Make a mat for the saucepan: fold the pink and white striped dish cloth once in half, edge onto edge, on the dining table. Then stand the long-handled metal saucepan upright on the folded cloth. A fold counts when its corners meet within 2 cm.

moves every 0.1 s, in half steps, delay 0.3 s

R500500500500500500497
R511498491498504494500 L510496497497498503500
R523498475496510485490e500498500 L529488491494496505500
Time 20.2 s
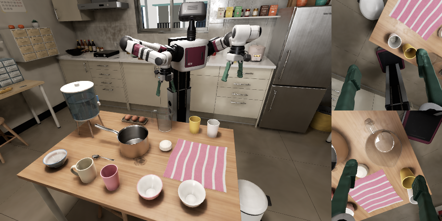C530 R500606486499600500589501546100e446532502 L588574455500600500411500454100e600532513

R541494452494516474500e489522499 L551482486489492509500
R557488431491524461482e486554499 L571476482486488512500
R568480414490530451500 L582474483485486510500
R571472398489534444487 L588472486484484509500
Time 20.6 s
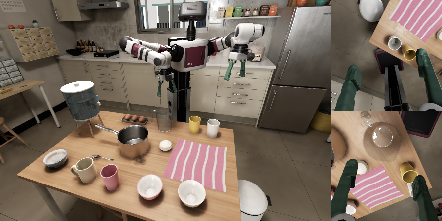C530 R503605482507600498591495542097e446532502 L592573454497600497412496452100e603533513

R567466391491536440500 L590476492484484509500
R562460387494538437486 L590476498482486507500
R556458387497538437500 L589478503484486503500
R549460388500538438485 L586482509487486503500
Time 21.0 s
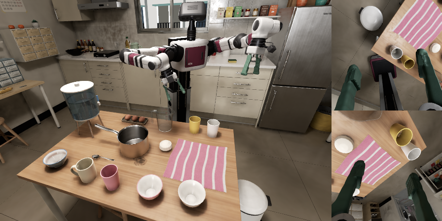C530 R517600462542590485590462522074e443549500 L610567450491598484419483444100e616535514

R542466389502540438500 L570486509488490502500
R538472390507540437484 L549490508492494499500
R536480391511538436500 L528494505496496501500
R539492394515536437485
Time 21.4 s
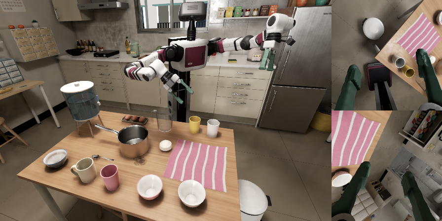C530 R529592437572562469565424499055e447570496 L629562451489595472426473438100e629539518

R544506403521536441500
R551520412526532444500
R556528429525526452500
R554530452522520464500
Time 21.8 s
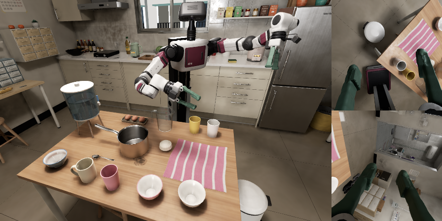C530 R536588417582533454527406480039e462589490 L635561452489594469428471437100e634540521

R538522473516514479500
hold
R500502500
R498500501
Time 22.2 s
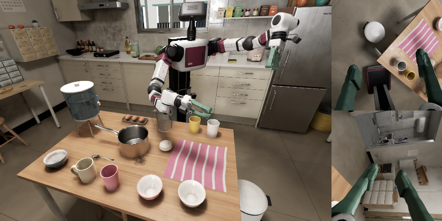C530 R548594401581513443487409461034e482601487 L635562452490594469428471437100e634540521

hold
hold
hold
R500498500499500498500 L503500500
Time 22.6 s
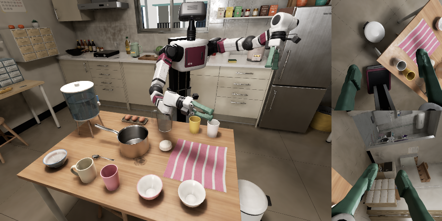C530 R549595400579513441483411459034e484602486 L634561452490594469428471437100e634540521

R500498500
hold
hold
hold
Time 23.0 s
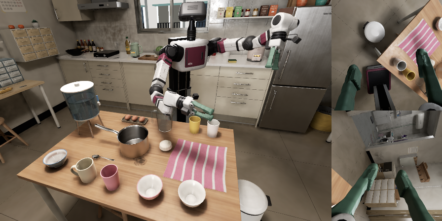C530 R550595400579512440483410459034e485602486 L635561452489594469428471437100e634540521

R502498499502500499500
R506490498505502490500
R515478493511506475500
R522466486516512457500
R527458480526516441500
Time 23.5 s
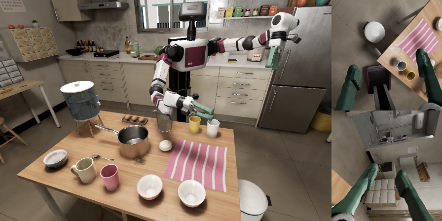C530 R550594399579511440481411458034e485602486 L635561452489594469428471437100e634539521

R531458474539516428500
R531466469550518416500
R534484466562520403500
R542510470575518397500
